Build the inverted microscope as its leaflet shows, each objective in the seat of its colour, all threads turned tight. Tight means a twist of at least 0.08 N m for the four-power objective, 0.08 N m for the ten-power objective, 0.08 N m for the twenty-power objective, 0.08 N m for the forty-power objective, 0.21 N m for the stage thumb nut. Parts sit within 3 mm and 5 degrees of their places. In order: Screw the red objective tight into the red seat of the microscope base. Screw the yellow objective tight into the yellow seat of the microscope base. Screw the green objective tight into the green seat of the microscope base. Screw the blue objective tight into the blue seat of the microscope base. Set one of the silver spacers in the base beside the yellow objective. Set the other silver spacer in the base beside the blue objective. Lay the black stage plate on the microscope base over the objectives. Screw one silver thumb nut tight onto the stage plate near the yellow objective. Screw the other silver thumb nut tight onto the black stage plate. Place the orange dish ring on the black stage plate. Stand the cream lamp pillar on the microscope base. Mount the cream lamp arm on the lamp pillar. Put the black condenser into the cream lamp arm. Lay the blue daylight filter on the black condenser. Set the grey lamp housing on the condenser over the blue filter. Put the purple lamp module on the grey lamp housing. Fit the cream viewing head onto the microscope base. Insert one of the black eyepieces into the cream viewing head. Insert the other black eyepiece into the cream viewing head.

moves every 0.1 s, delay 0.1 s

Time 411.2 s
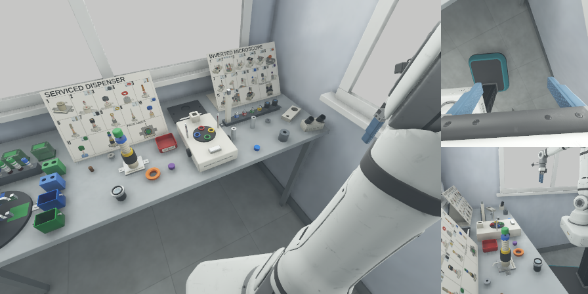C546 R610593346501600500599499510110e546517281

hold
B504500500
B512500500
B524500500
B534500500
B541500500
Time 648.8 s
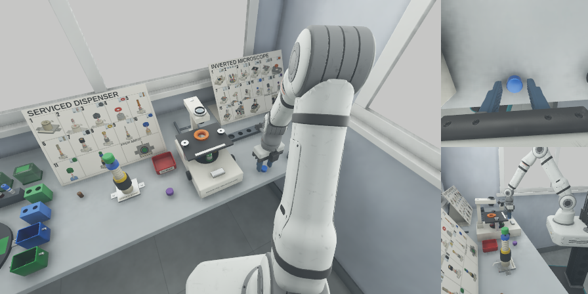C546 R545666379500600500590500544042e539532324

R500500500
hold
R500500500500500500460
R500500500500500500460
R500500500500500500460
hold
R500500500500500500468
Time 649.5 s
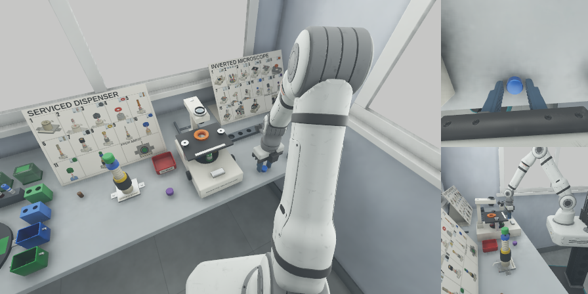C546 R545667379500600500590500544032e539533324

hold
R500497500
R499485500
R496470501
R486456502
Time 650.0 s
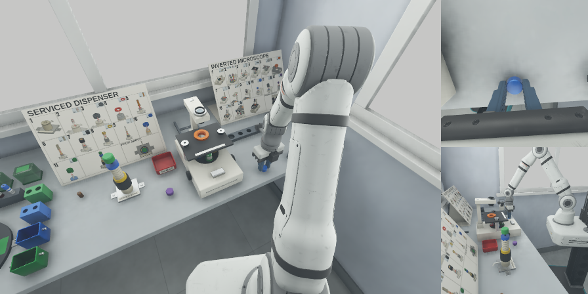C547 R545665379500600500590500544026e539532323

R476449504500499500500
R467448506
R463449507501499501500
R461451508
R461451508
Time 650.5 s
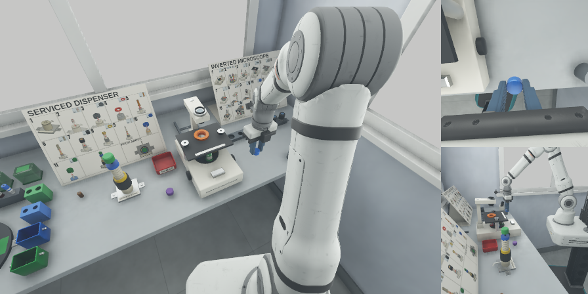C546 R532640382500600501589500545026e533523308

R461451508500500501500
R461452508501500501500
R460453508
R459454509501499501500
R457455511
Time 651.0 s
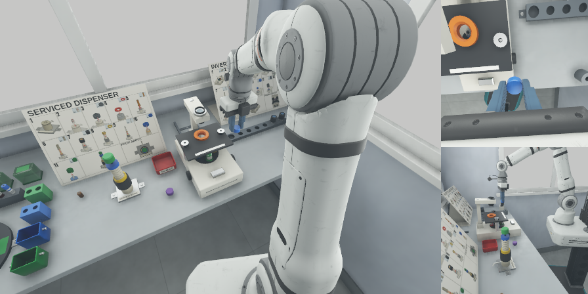C546 R512615386499600503589500545026e527520300

R456457511501500501500
R453461513501501501500
R453467514502501501500
R463488512
R476507508
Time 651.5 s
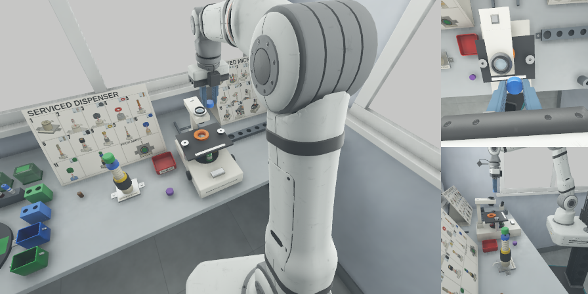C546 R489594393498600505590500545026e520522303

R488512505500501501500
hold
hold
hold
hold
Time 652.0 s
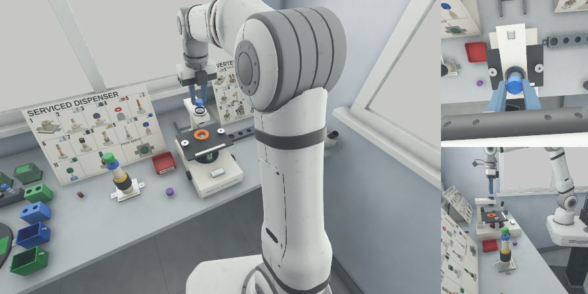C546 R482596395497600505590501544026e517524306

R501508500
R501516501
R501516501
R500510501
R500506500
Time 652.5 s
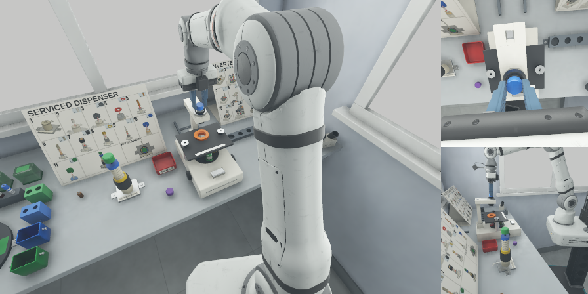C546 R482601395497600505590501544026e517524307

R500506500
hold
R500500500
hold
hold
R500499500500500500534
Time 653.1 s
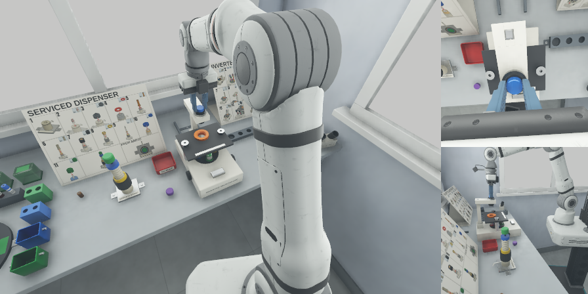C546 R482603395497600505590501544026e517524308

R500498500
R500497500
R501495500
R504485499
R511476498
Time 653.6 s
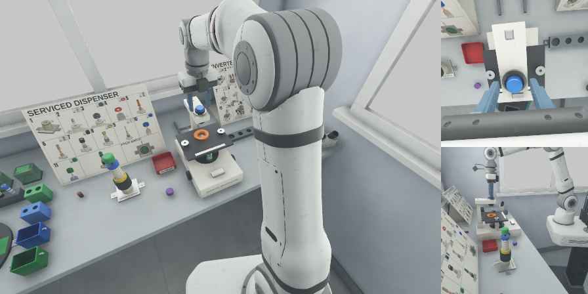C546 R482601395497600505590501544055e517524307

R531482497499499500500
R551497497498499501500
R561513499498499501500
R561523500
R558529500
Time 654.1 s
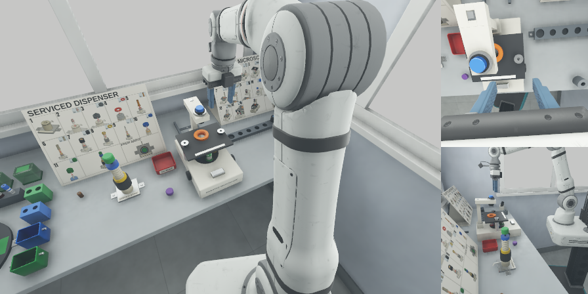C546 R503599394496600503589503545060e524522303

R557532501499500499500
R557534502
R556535503499500498500
R555536502
R555536502
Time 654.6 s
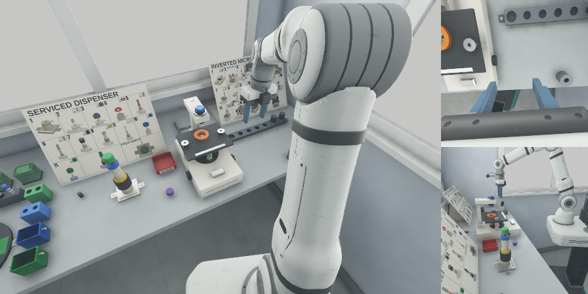C546 R533616395497600502589502545060e532523307

R555536502500501499500
R555537502
R554538502499500498500
R553538502
R551540502
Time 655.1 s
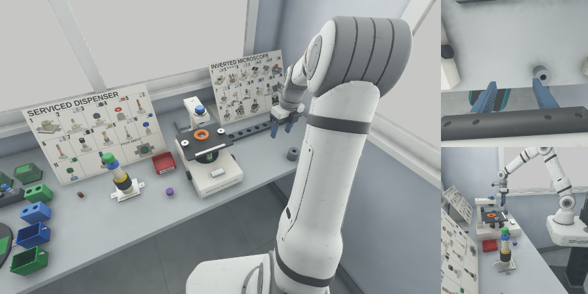C546 R561635396498600500589501545060e543528316

R547542501500501499500
R534540501
R519534501500500499500
R507520501
R502507500
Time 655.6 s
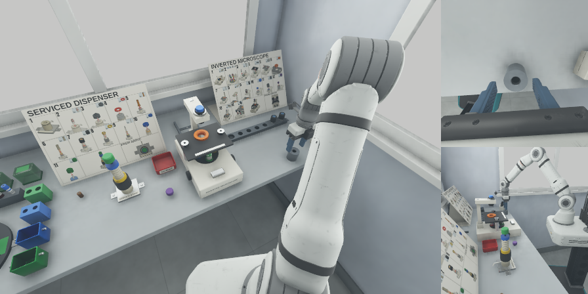C546 R579655396499600500590501544060e554537327

hold
hold
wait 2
R500508500
R500517500
R500522500
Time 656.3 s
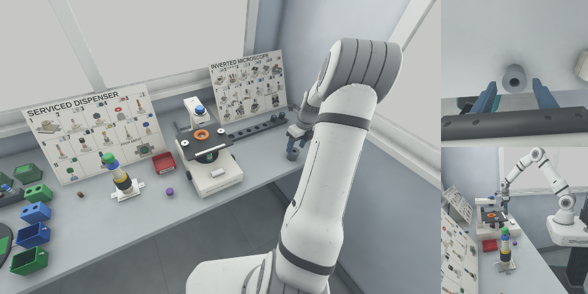C546 R579656396500600500590500544060e555539329

R500520500
R500512500
hold
R500500500
hold
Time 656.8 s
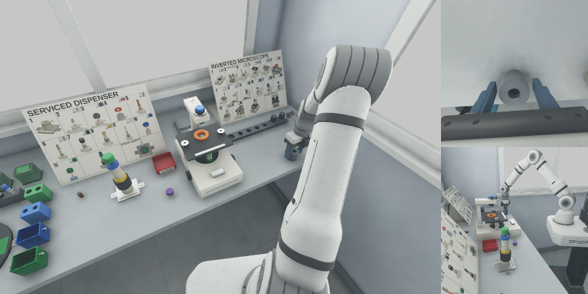C546 R579664396500600500590500544060e556542332

R500500500500500500460
R500500500500500500460
R500499500500500500460
R500499500500500500460
R500500500500500500460
R500500500500500500490
